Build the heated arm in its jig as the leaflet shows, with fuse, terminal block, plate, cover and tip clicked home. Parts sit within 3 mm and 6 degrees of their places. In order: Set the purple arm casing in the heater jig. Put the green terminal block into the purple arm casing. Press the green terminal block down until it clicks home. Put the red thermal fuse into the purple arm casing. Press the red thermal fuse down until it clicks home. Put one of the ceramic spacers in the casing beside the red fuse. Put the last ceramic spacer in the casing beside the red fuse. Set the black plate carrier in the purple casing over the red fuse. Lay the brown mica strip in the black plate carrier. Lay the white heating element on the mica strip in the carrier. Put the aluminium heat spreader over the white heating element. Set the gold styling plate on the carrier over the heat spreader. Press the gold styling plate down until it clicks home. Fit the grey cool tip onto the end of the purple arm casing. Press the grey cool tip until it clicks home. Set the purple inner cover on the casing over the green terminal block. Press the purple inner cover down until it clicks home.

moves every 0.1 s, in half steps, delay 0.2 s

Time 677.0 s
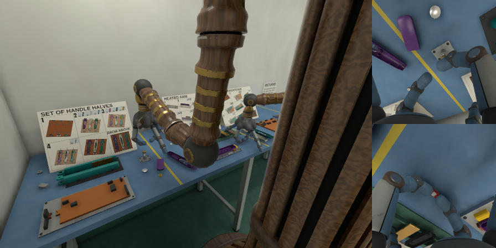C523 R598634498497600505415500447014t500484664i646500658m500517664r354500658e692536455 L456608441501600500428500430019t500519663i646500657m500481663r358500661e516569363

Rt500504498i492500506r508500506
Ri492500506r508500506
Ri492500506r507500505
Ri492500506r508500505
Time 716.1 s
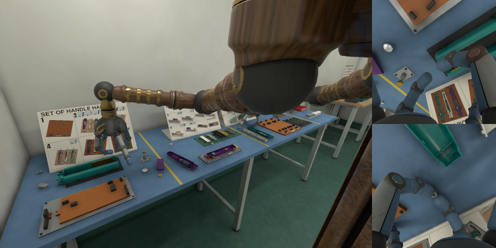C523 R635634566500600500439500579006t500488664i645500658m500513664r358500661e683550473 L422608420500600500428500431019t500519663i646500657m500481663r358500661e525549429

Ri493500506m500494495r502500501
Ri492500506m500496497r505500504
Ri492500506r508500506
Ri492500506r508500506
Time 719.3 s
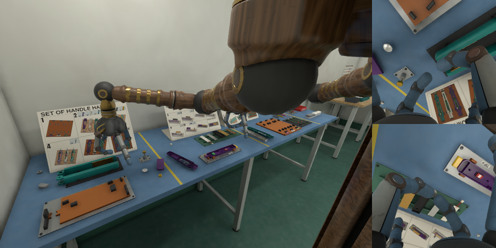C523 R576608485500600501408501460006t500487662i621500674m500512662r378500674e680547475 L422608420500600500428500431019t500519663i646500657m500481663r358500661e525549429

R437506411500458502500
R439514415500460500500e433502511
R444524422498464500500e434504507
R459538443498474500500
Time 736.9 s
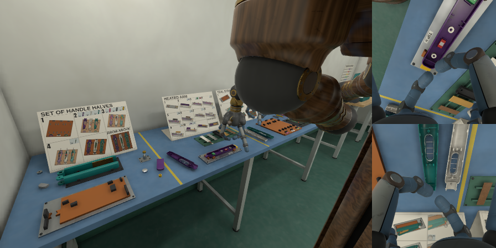C523 R632608537500600500403500522012t500484662i644500659m500516662r354500658e707542465 L572616470500600500404500470012t500516663i645500658m500484663r355500658e628548383

hold
hold
Rt500496504i501500499m500504504r502500502 Li503500497
Rt500476515i493500506m500524515r510500508
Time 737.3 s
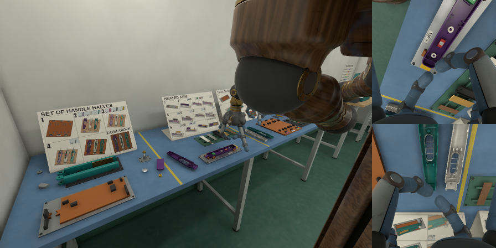C523 R632608537500600500403500522012t500484662i644500659m500516662r354500658e707542465 L572616470500600500404500470012t500516663i643500660m500484663r355500658e628548383

Rt500448520i480500514m500553521r523500516
Rt500426513i471500516m500577513r530500517
Rt500432501i474500513m500570501r526500513
Rt500458495
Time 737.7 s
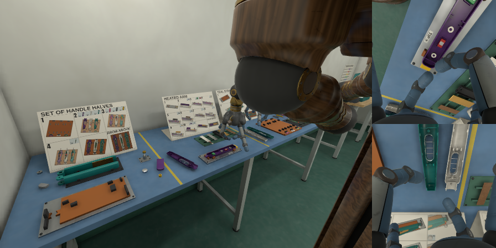C523 R632608537500600500403500522113t500432684i625500673m500566684r375500672e707542465 L572616470500600500404500470012t500516663i643500660m500484663r355500658e628548383

hold
hold
hold
hold
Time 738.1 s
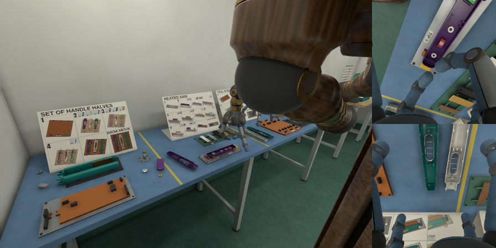C523 R632608537500600500403500522195t500391679i611500679m500609679r390500678e707542465 L572616470500600500404500470012t500516663i643500660m500484663r355500658e628548383

R489500493t500509500i493500500m500495500r507500500 L492494495500496500500
R479500490t500513500i488500500m500489500r512500500 L481490489500492500500
R463500483t500512500i489500500m500489500r512500500 L460490481500484500500
R446502476t500507500i489500500m500489500r512500500 L440490473500476500500e489496519
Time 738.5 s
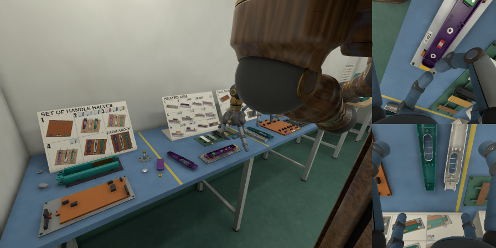C523 R629608536500600500403500522180t500401679i601500679m500601679r399500679e706543465 L569615469500600500406500466012t500516663i643500660m500484663r355500658e628548383

R425506470t500505500i489500500m500489500r512500500 L419492466500468500500e484494527
R411506465t500504500i489500500m500489500r512500500 L405492462500462500500e477496534
R405506462t500505500i489500500m500489500r512500500 L398494458500460500500e469500539
R404506460t500507500i489500500m500489500r512500500 L398494458500460500500e465498543
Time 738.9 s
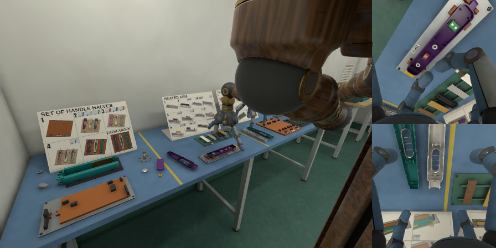C523 R614609531500600500403500522162t500408679i589500679m500589679r412500679e698545469 L553613463500600500416500446012t500516663i643500660m500484663r355500658e625547388

R404506460500500502500t500508500i489500500m500489500r512500500 L398494456500460500500e462500545
R404506460t500509500i489500500m500489500r512500500 L398494456498460502500e458500548
R404508460t500509500i489500500m500489500r512500500 L398494458498458502500e452498550
R404508460t500509500i488500500m500489500r512500500 L400494458500458500500e448498550
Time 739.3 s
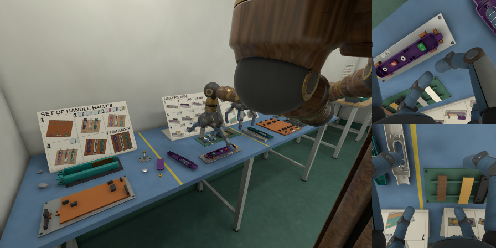C523 R593611523500600500403500523139t500417679i576500679m500576679r427500679e685547474 L531612454500600500436500423012t500516663i643500660m500484663r355500658e618547397

R407508461t500509500i488500500m500488500r512500500 L398494458500460500500e442498553
R413510463t500509500i488500500m500488500r512500500 L398496458500460502500e436498553
R429510470t500511500i488500500m500488500r512500500 L398496458500460502500e432498552
R448512478t500512500i488500500m500487500r512500500 L400494458500460500500e426500550
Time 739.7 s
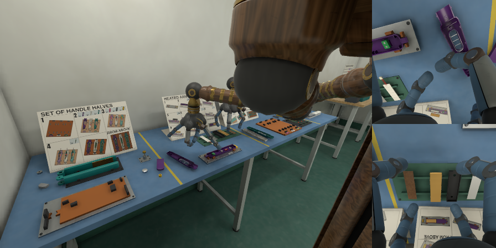C523 R573614515500600500403500523114t500429679i562500679m500562679r441500679e669549477 L508611446501600500464500407012t500516663i643500660m500484663r355500658e605546409

R469512486t500512500i487500500m500487500r512500500 L400494458500460500500e420496551
R485512491t500512500i487500500m500487500r512500500 L398494458500460502500e418494547
Rt500512500i488500500m500489500r505500500 L398494458500458502500e413496543
R500500496t500513500i494500500m500494500r505500500 L400494458500458502500e407496540
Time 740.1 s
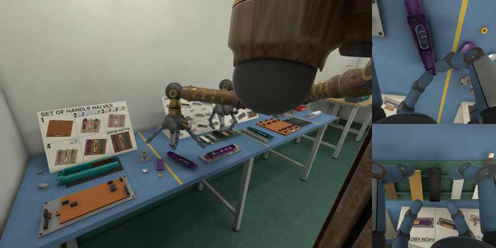C523 R565617512500600500403500523083t500444679i547500679m500547679r455500679e663550477 L486610437501600500494500400012t500516663i643500660m500484663r355500658e588545420

Rt500513500i496500500m500496500 L400496456500460500500e405492538
Rt500505498i491500497m500491497r509500497 L398494458500460500500e400494532
R500498498t500515493i474500489m500475489r526500489 L398494458500460502500e400492526
Rt500504499i496500498m500496498r504500499 L398494458500460502500e399488522
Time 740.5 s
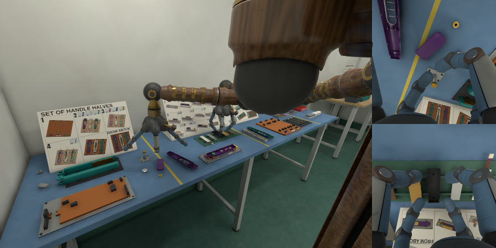C523 R565617512500600500403500522057t500459678i536500678m500536678r464500677e663551477 L460609427501600500530500404012t500516663i643500660m500484663r355500658e567543429

Rt500511497i489500495m500489495r510500496 L400494458500460502500e397490516
Rt500495504i515500506m500515506r485500506 L398496458500460502500e397490510
Rm500512505 L398496458500460502500e394488505
Rt500493503 L400494458500460502500
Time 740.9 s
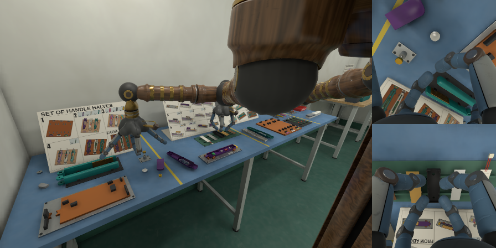C523 R565617512500600500403500522040t500468676i527500674m500527674r472500675e663551477 L441609420501600500554500416012t500516663i643500660m500484663r355500658e543540433

L400494458500460502500
L400494458500460502500e397486488
L402494458500460502500
L409494461500462502500
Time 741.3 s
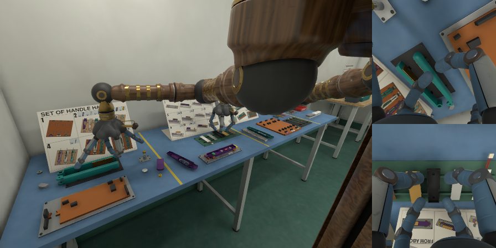C523 R565617512500600500403500522058t500461679i539500679m500539679r461500679e664551477 L418608411501600500578499437012t500516663i643500660m500484663r355500658e520537432

L427496470502470502500
L448496478502480502500e447490484
L458494481500482502500e461490487
L463494483500484502500e465494487
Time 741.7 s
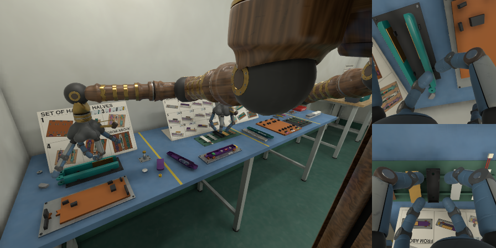C523 R564617512500600500403500522058t500461679i539500679m500539679r461500679e664551477 L400607404501600500591499459012t500516663i643500660m500484663r354500658e502534427

L477498490500490502500
hold
hold
hold
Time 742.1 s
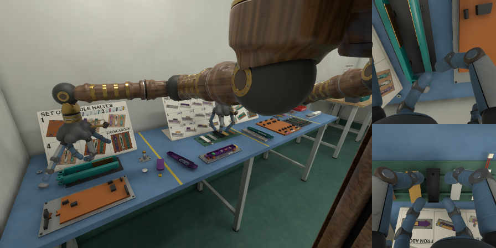C523 R564617512500600500403500522058t500461679i539500679m500539679r461500679e664551477 L396607402500600500594500465012t500516663i643500660m500484663r354500658e497533426

hold
L502498498
R504500500 L504496500
hold
hold
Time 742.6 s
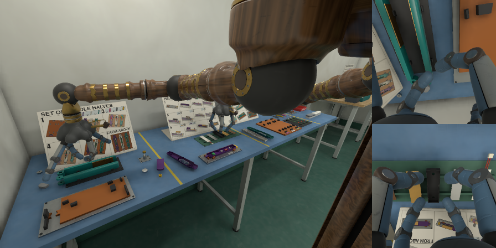C523 R565617512500600500403500522058t500461679i539500679m500539679r461500679e664551477 L396607402500600500594500465012t500516663i643500660m500484663r354500658e497533426

hold
R502508498
R500522498
R500534500
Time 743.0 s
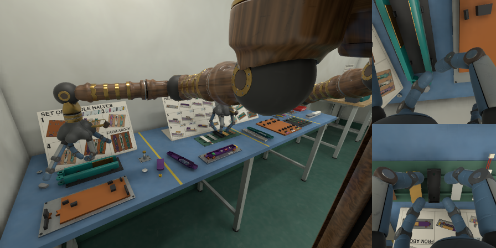C523 R565618512500600500403500522058t500461679i539500679m500539679r461500679e664551477 L396606403500600500594500465012t500516663i643500660m500484663r354500658e498533426

R500538500e490514495
R502532498e492508497
R502520498
hold
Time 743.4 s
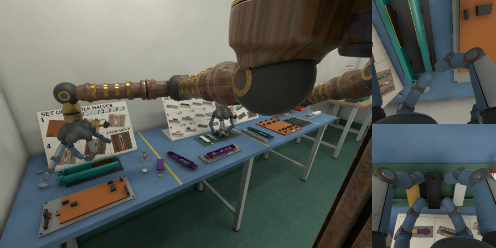C523 R565626512500600500403500522058t500461679i539500679m500539679r461500679e663554476 L396606403500600500594500465012t500516663i643500660m500484663r354500658e498533426

hold
hold
hold
Rt500505500i495500500m500495500r503500501
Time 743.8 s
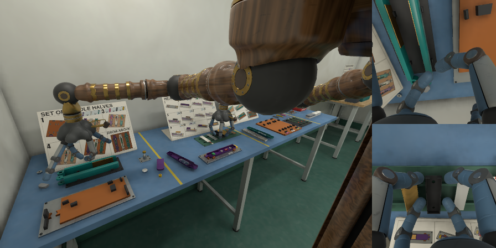C523 R565627512500600500403500522058t500461679i539500679m500539679r462500678e663555476 L396606402500600500594500465012t500516663i643500660m500484663r354500658e498533426

R502498498r504500501
R502496498t500505500i495500500m500494500r504500500
Rt500505500i495500500m500494500r505500500 L502498498
Rt500505500i495500500m500494500r506500500
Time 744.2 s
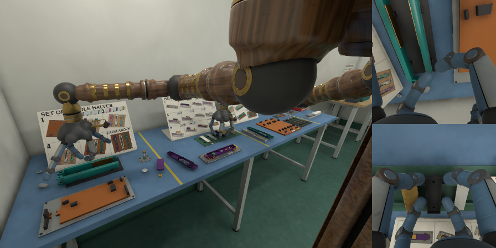C523 R565627512500600500403500522050t500465679i535500679m500535679r464500679e663555476 L396606403500600500594500465012t500516663i643500660m500484663r354500658e498533426

Rt500501500i498500499m500497499r502500499
Rt500502498i495499497m500494497r505500497
hold
Rr504501498
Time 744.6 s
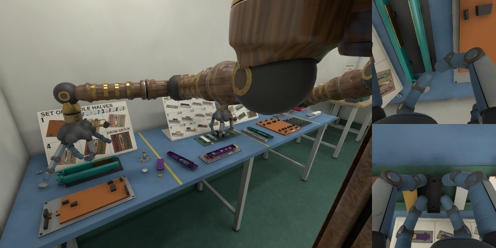C523 R565627512500600500403500522045t500467679i533501679m501532679r467499679e663554476 L396606402500600500594500465012t500516663i643500660m500484663r354500658e498533426

R502492498i498499499m498497498r503502499
R502484498
R502470498i498500500m498497499r503501499
R501458492500506500500
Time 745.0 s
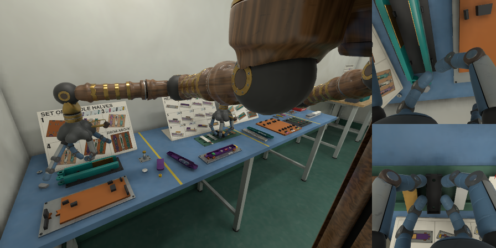C523 R565626512500600500403500522043t500469678i530500677m502531678r468499678e663554476 L396607402500600500594500465012t500516663i643500660m500484663r354500658e498533426

R500456472500524500500
R498462450500544500500
R497472432500560500500e497520492
R496482422498570498500e495528488
